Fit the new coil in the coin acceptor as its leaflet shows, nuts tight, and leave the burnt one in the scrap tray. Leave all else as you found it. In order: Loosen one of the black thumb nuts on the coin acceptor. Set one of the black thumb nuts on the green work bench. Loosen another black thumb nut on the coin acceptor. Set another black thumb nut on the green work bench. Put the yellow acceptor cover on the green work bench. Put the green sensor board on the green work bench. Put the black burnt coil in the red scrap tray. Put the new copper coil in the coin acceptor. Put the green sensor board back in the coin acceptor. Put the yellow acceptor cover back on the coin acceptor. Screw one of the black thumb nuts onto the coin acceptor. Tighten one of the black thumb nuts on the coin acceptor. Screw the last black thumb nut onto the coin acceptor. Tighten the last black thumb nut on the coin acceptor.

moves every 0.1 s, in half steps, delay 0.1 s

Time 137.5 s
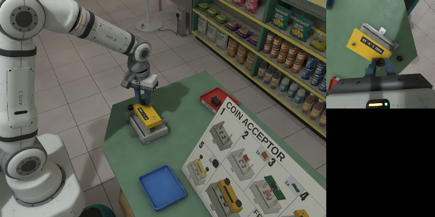C544 R478676447500600500410500544025e422561398

R500500500500434500500
R500500500500396500500
R500500500500390500500
R500500500500390500500
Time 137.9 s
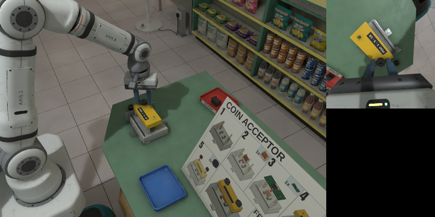C544 R478676447500600500400500499032e422561398

R500498500500388500500
R500498500500388500500
R500500500499390498500
R500500500499390498500
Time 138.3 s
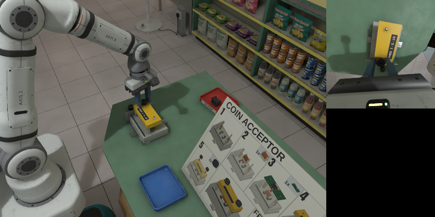C544 R478675447500600501434501425032e422561398

R500500500500390500500
R499500498498390501500
R499500498498390501500
R500498500500390500500
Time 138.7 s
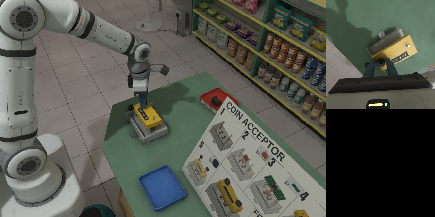C544 R478676447500600500511500401032e422561398

R502498499500390500500
R500500500499390498500
R500500500499390498500
R500500500500388500500
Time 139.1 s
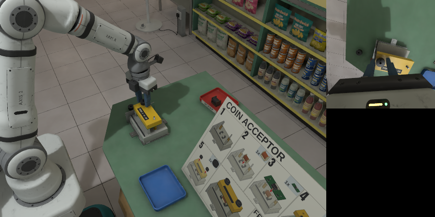C544 R478676447501600500587500450032e422561398

R500500500500388500500
R500500500500390500500
R500500500499390498500
R500500500499390498500
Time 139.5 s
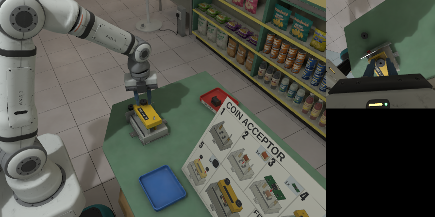C544 R478676447500600500595499531032e422561398

R500500500500390500500
R500498500500390500500
R500498500499390498500
R500500500499390498500
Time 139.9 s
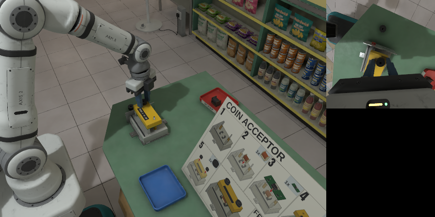C544 R478675447501600500541499591032e422561398

R500500500500390500500
R500500500500390500500
R500500500500396500500
R500500500500436500500
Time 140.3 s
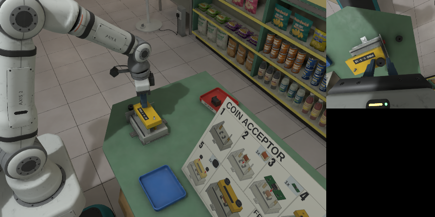C544 R478676447500600501471500596032e422561398

R500500500500478500500
hold
hold
R500500500500546500487
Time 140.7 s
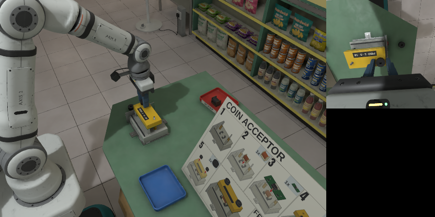C544 R478676447500600501453500588032e422561398

R500500500500592500500
R500498500500610500500
R500498500500612500500
R500498500500610500500
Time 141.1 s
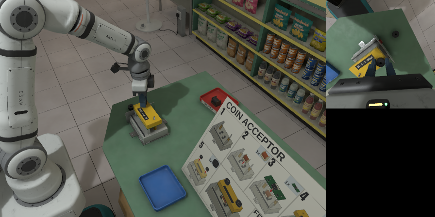C544 R478676447500600500516500599025e422561398

R498498501500610500493
R498498501500610500500
R498498501503610500500
R498498501503610500504
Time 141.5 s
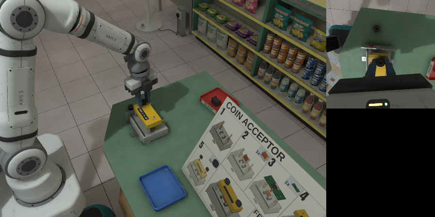C544 R478676447500600500589500546025e422561398

R500498500500612500500
R501498502500612500500
R501498502502610499500
R501498502502610499500
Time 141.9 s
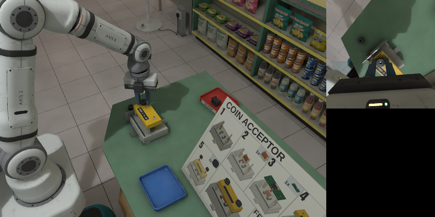C544 R478676447500600500593500464025e422561398

R501498502502610499500
R501498502502610499500
R501498502502610499500
R501498502502610499500
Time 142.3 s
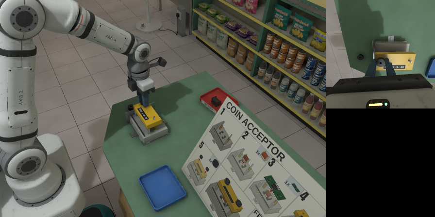C544 R478676447500600500546500411025e422561398

R501498502502612499500
R501498502503612500500
R501498502503610500500
R502498499502610499500
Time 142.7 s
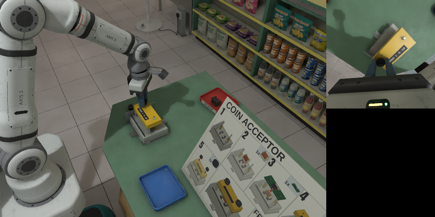C544 R478676447500600500455500410025e422561398

R502498499502610499500
R502498499502610499500
R502498499502610499500
R502498499502612499500
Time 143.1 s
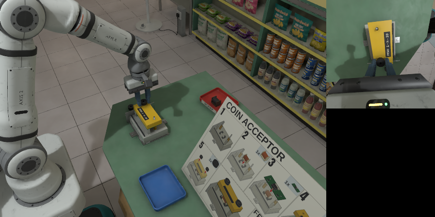C544 R478676447500600500407500463025e422561398

R502498499502612499500
R500498500502610499500
R500498500500594500510
R500498500500518500507
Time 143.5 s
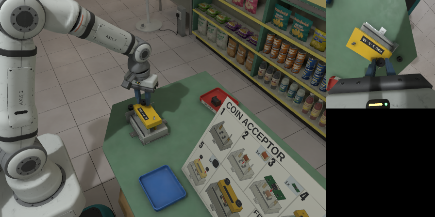C544 R478676447500600500413500549025e422561398

R500498500500436500500
R499500498499398498500
R499502498499390498500
R500500500500388500500
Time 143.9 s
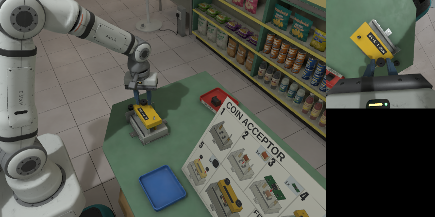C544 R478676447501600500400501499032e422561398

R500498500500388500500
R500500500500390500500
R500500500498390501500
R500500500498390501500
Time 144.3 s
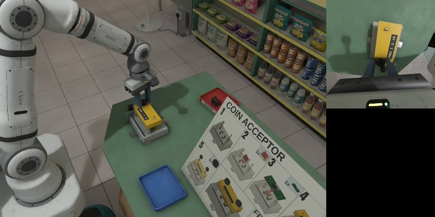C544 R478676447501600501434501425032e422561398

R500500500500390500500
R499500498500390500500
R500500500499390498500
R500500500499390498500
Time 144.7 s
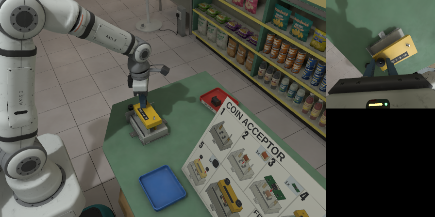C544 R478676447500600500511500401032e422561398

R500498500500390500500
R500498500500390500500
R500500500500390500500
R500500500497388500500
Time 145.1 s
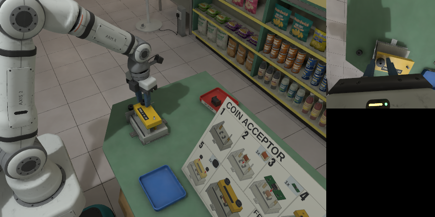C544 R478676447500600501587500450032e422561398

R500500500499388498500
R500500500500390500500
R499500498500390500500
R500500500500390500500
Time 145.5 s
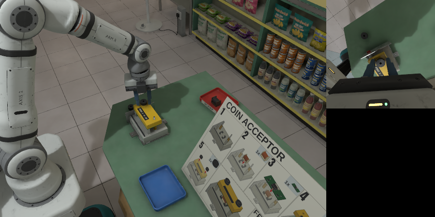C544 R478676447500600500598500521032e422561398

R500498500499390498500
R500498500499390498500
R500500500500390500500
R500500500500390500500
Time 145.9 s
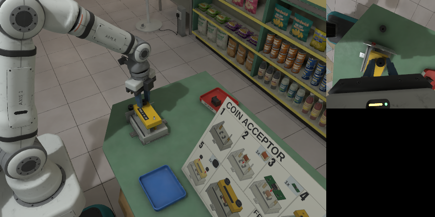C544 R478676447500600500541499591032e422561398

R500500500499398498500
R500500500499436498500
R500500500500476500500
hold
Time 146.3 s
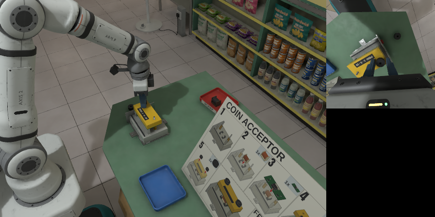C544 R478676447501600500493500600032e422561398

hold
R499498498500548500487
R500498500500594500500
R500500500500610500500
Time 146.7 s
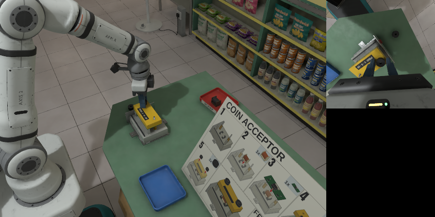C544 R478676447501600500517500599027e422561398

R500500500501610502500
R500500500501610502500
R500500500500610500494
R500500500500610500500
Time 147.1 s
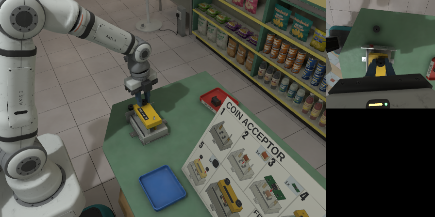C544 R478676447500600500584500554023e422561398

R500500500500610500500
R500500500500610500500
R500500500500610500500
R500500500500610500500
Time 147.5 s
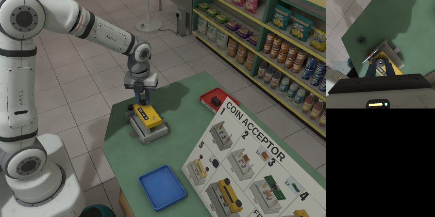C544 R478676447500600500597500475023e422561398

R500500500502612499500
R500500500502612499500
R500500500500610500500
R500500500501610502500
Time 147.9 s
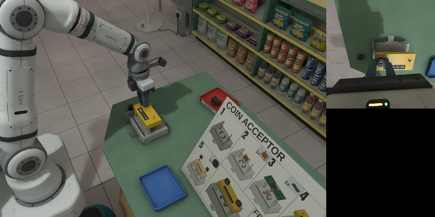C544 R478676447501600500546500411023e422561398

R500500500503610500500
R500500500502610499500
R500500500502610499500
R500500500502610499500
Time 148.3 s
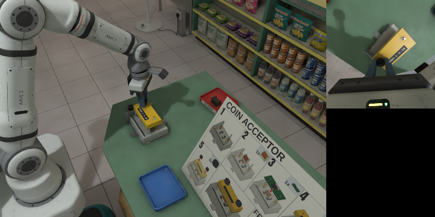C544 R478676447500600500465500406023e422561398

R500500500502612499500
R500500500502612499500
R500500500502610499500
R500500500502610499500
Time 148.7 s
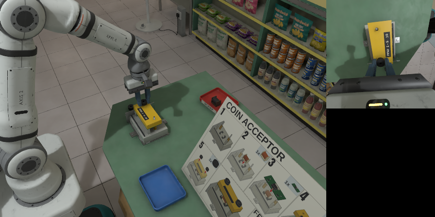C544 R478676447500600500404500473023e422561398

R500500500502610499500
R500500500502610499500
R500500500502596499510
R500500500500518500508
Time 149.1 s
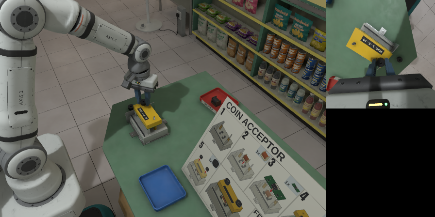C544 R478676447500600500413500549023e422561398

R500500500500434500500
R500500500500396500500
R500500500500390500500
R500500500500390500500
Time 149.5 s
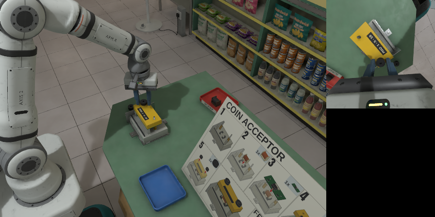C544 R478676447500600500400500498031e422561398

R500500500500390500500
R500500500500390500500
R500498500500390500500
R500500500500390500500
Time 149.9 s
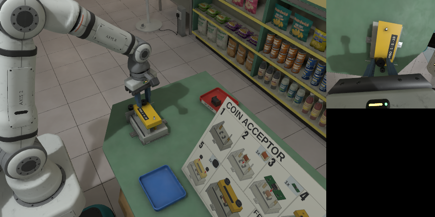C544 R478676447500600500442500418031e422561398

R500500500500390500500
R500500500500390500500
R500498500499388498500
R500498500499388498500
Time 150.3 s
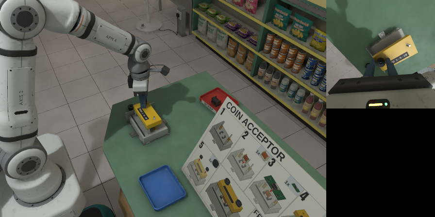C544 R478676447501600500522500402031e422561398

R500500500500390500500
R500500500500390500500
R499500498500390500500
R499500498499390498500
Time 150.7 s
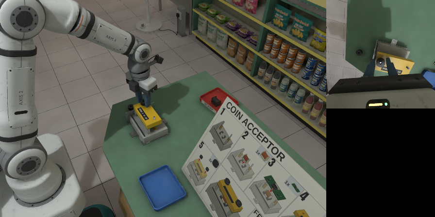C544 R478676447500600501581500442031e422561398

R500500500499390498500
R500500500498390501500
R500500500498390501500
R500500500499390498500
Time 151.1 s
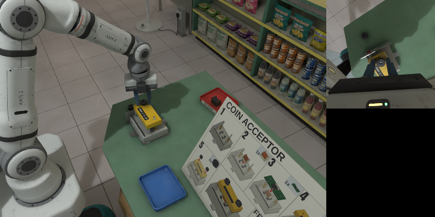C544 R478676447500600500598500521031e422561398

R500498500499390498500
R500498500500390500500
R500500500500388500500
R500500500500388500500
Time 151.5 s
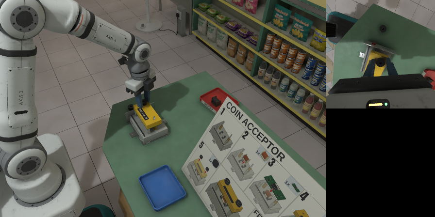C544 R478676447500600500550500586031e422561398

R500500500500398500500
R500500500500436500500
hold
hold
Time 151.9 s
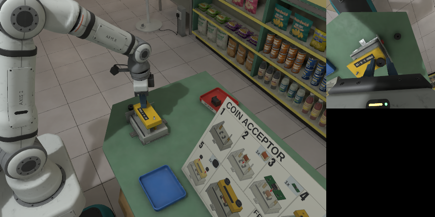C544 R478676447500600500492500600031e422561398

hold
R500500500500544500483
R500500500500590500500
R500500500500606500500
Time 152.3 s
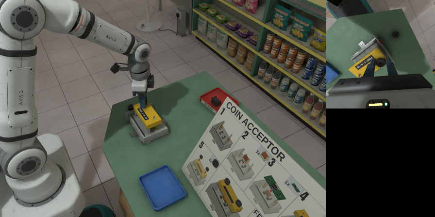C544 R478676447500600500515500599031e422561398

R500498500500606500500
R500498500500606500500
R500500500502606499500
R500500500502606499500
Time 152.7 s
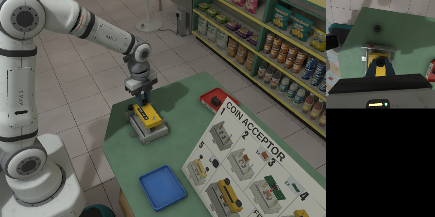C544 R478676447500600500582500558023e422561398

R500498500500606500500
R500498500502606499500
R500498500502606499500
R500498500502606499500
